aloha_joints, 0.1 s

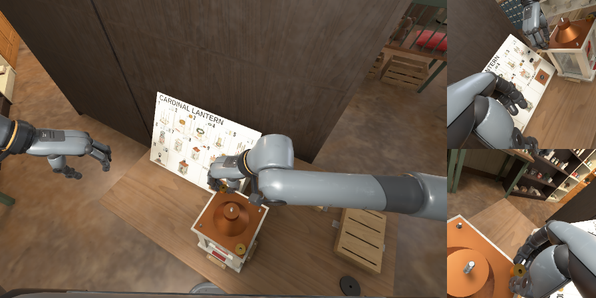R joints 43 57 -72 135 43 -51 23, 392 5 1068, -1 0 -100, 39 92 0, 16, tips 17 29 123, 25 63 125, 6 61 124, -14 43 56. L joints 94 124 -122 120 -47 46 104, 385 329 1169, 0 1 -100, -50 87 1, 45, tips 17 -16 123, 26 -77 125, 6 -77 125, -13 -40 66. Torso joints 854. Base. Head 1 53. Camera 124 0 1601, 60 1 -80, 2 -100 0
[1.637, 2.161, -2.125, 2.093, -0.814, 0.795, 1.816, 0.46, 0.017, -0.016, 0.123, 0.026, -0.077, 0.125, 0.006, -0.077, 0.125, -0.013, -0.040, 0.066, 0.744, 0.994, -1.251, 2.350, 0.754, -0.896, 0.397, 0.17, 0.017, 0.029, 0.123, 0.025, 0.063, 0.125, 0.006, 0.061, 0.124, -0.014, 0.043, 0.056, 0.854, 0.000, 0.000, 0.000, 0.017, 0.921]

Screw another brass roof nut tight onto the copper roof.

[1.637, 2.159, -2.127, 2.090, -0.812, 0.794, 1.813, 0.46, 0.017, -0.016, 0.123, 0.027, -0.077, 0.125, 0.006, -0.077, 0.125, -0.013, -0.040, 0.066, 0.580, 0.867, -1.232, 2.372, 0.321, -1.173, 0.884, 0.01, 0.018, 0.043, 0.119, 0.025, 0.057, 0.123, 0.006, 0.055, 0.121, -0.013, 0.043, 0.056, 0.854, 0.000, 0.000, 0.000, 0.016, 0.921]
